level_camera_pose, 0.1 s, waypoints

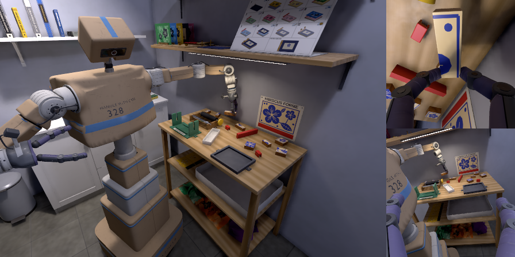R -375 299 490, 72 7 69, 65 24 -72, 126, tips 0 -74 146, 0 74 147. L 298 517 1232, 21 97 -11, 47 0 88, 20, tips 0 19 145, 0 -18 146. Base. Camera 634, 0 46 89, 100 1 0
R406575372572507569565524428126t500500500i500500500 L575629558521597489547500588020t500500500i500500500 B500500500

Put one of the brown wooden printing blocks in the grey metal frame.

L575630549522597491538500592006t500469483i500544472
